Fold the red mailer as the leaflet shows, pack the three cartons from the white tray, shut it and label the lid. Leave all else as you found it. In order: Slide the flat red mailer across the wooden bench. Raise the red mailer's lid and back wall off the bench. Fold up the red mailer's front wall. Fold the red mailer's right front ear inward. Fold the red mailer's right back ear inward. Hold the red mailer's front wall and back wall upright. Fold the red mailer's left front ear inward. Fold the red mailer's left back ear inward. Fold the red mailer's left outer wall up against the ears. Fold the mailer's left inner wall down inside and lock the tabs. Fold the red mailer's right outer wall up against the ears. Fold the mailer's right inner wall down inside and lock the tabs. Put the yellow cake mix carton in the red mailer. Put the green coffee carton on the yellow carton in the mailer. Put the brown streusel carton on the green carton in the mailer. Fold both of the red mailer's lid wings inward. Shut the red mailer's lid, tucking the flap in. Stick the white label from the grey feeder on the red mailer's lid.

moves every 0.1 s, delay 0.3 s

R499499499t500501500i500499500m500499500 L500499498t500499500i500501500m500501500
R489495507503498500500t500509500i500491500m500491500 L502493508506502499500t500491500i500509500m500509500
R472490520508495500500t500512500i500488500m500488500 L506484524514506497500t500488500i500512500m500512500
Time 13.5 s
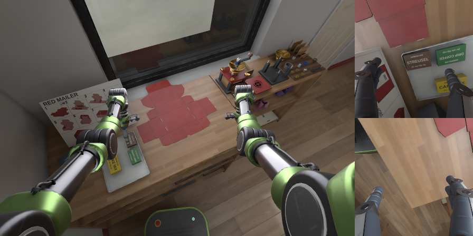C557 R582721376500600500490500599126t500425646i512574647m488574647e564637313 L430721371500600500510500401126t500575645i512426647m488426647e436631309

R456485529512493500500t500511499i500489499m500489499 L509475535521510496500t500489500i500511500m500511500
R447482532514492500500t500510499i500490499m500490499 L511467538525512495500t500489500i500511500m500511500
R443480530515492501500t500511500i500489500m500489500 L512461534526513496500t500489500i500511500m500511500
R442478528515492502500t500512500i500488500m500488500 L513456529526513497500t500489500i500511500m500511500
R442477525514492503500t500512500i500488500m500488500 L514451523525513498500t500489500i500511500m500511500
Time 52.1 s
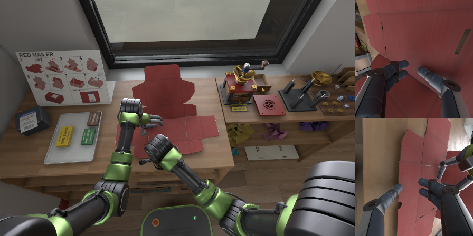C556 R476694333479578559475438574032t500468649i512518646m488518646e547659260 L472702372561576523423564493019t500516643i512480646m488480647e445654276

R500488502t500496500i500504501m500504501
R501488490503501502500t500480503i500510500m500510500
R505492482503503502500t500479503m500510500
R519503475507511502500i500507500
R535513474511518501500
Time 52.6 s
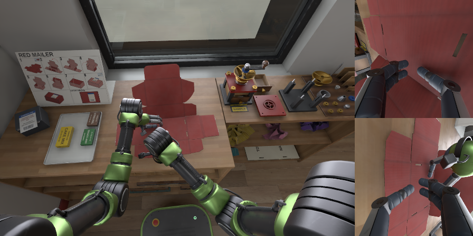C556 R475689336479576562476435572020t500484644i512521647m488521647e546659261 L472702371561576522423564492018t500515643i512480646m488480647e445654275

R547521480512519501500
R550523490510515501500
R548523500506509501500
R542521505
R528515505
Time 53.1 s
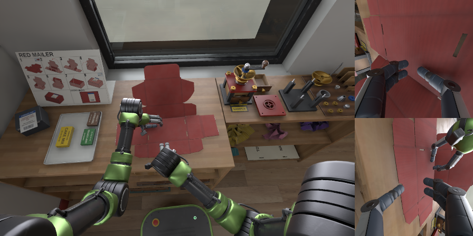C556 R490693327491566575492425566040t500471645i512528647m488528646e562659248 L472702371561576522423563492018t500515643i512480646m488480647e445654275

hold
hold
R500501501
hold
R497500500499498500500t500503500i500496500m500496500
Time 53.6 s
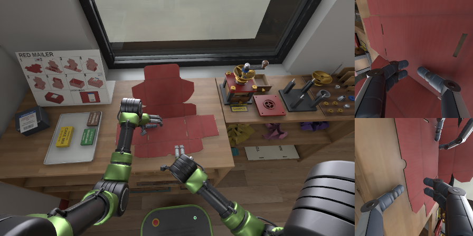C556 R501699329494564576495423564040t500471645i512528647m488528646e568657241 L472702371561576522423563492018t500515643i512480646m488480647e445654275

R483501499493489498500t500510500i500495500m500490500 L501518495
R467501497488480497500t500506500i500495500m500495500 L501520495
R452503496486478497500t500504500i500495500m500495500 L501521495
R445504496488482498500t500503500i500495500m500496500
R448505498t500502500i500498500m500498500 L501520495
R458506501496495499500t500511497i500492498m500492498
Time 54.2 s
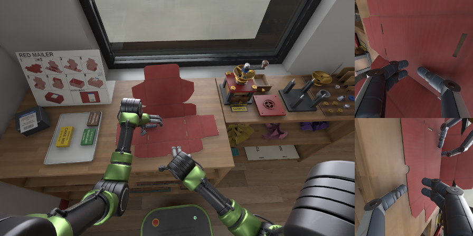C556 R492699327483572567481431570027t500478645i512523647m488521646e562659246 L472702372561576522423563493017t500515642i512480646m488480647e445654276

R475508503t500503499i500497499m500497499
R488508506t500509497i500491498m500492498
R496506508t500496502i500502501m500503501
R499503510t500495502
R499501512
